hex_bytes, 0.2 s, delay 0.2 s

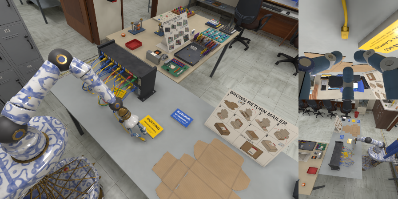R 28 872 459, 60 76 -25, 69 -33 64, 22, tips 0 -19 147, 17 9 147, -16 9 147. Base. Camera 944, 6 77 64, 100 -8 0

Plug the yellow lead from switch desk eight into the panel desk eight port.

80F7F68208037FC80FD90800800800800800800800800800800800800
